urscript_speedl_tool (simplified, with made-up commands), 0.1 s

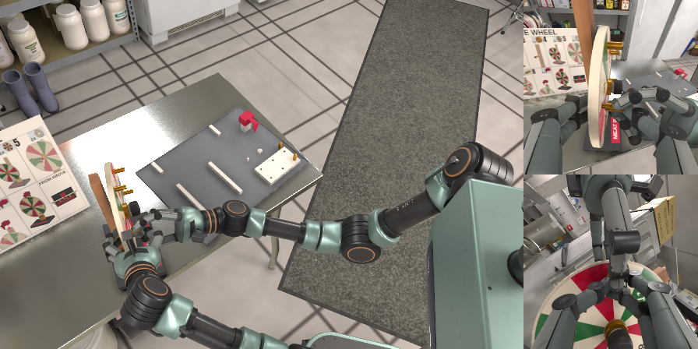R -211 874 450, -91 -26 -32, 4 -84 55, 0, tips 0 -5 143, 12 14 148, -12 -2 142. L -220 864 437, -32 49 81, 93 0 37, 39, tips 0 25 145, 12 -31 146, -12 -31 146. Base. Camera 1127, 6 81 58, 100 -8 0

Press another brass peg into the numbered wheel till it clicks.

right: speedl(in_tool([-0.001, -0.002, 0.011, 0.00, 0.00, 0.00]), a=5)
right: rq_move(255)
right: set_thumb([0.000, 0.000, 0.000])
right: set_index([0.000, 0.000, 0.000])
right: set_middle([0.000, 0.000, 0.000])
left: speedl(in_tool([0.000, 0.000, 0.000, 0.00, 0.00, 0.00]), a=5)
left: rq_move(220)
left: set_thumb([0.000, -0.040, -0.027])
left: set_index([0.000, 0.035, -0.011])
left: set_middle([0.000, 0.034, -0.010])
set_base([0.000, 0.000, 0.00])
